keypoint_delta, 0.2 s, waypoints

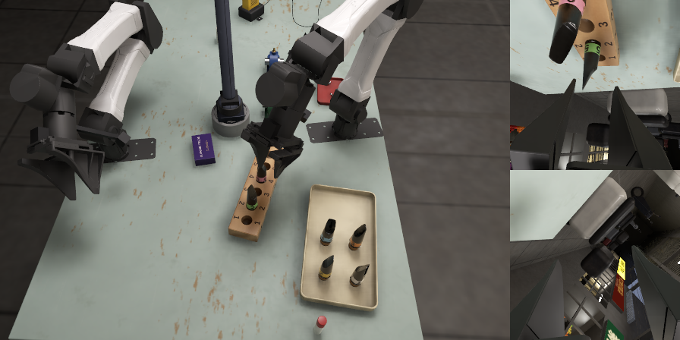R -330 634 411, 12 43 -89, 81 -56 -16, 75. L 36 649 480, -39 80 -46, 76 -1 -65, 40. Camera 771, 1 81 59, 100 -1 0

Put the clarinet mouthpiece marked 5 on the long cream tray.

R500500500 L495503500496501503503501498
